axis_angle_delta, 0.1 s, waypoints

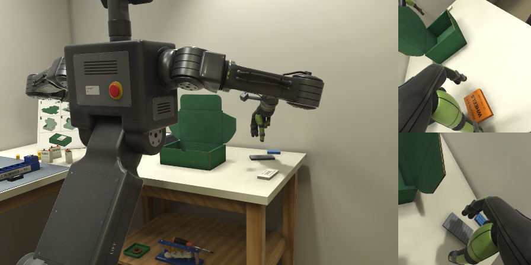R 528 -244 912, 1 2 -100, 80 60 2, 73, tips 15 5 125, 23 92 126, 6 95 125, -10 40 63, -21 39 57. L 393 334 856, -1 -2 -100, -4 100 -2, 91, tips 15 6 125, 24 -98 127, 6 -100 125, -10 -41 66, -21 -39 60. Base. Camera -774 -676 1184, 87 47 -18, 47 -88 -3

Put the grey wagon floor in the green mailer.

right position: 2.1 0.6 -0.9; rotation: -0.08 -0.07 -0.99 4.2; gripper: 8.5; thumb: 0.0 -0.9 -0.1; index: 0.0 0.6 0.0; middle: 0.0 0.2 0.0; ring: 0.0 0.0 0.3; little: 0.0 0.0 0.3
left position: 0.0 -0.1 0.1; rotation: 0.91 -0.34 0.26 0.2; gripper: 9.0; thumb: 0.0 0.0 0.0; index: 0.0 -0.5 -0.2; middle: 0.0 0.0 0.0; ring: 0.0 0.1 0.1; little: 0.0 0.0 0.0
base: -0.1 0.0 0.0
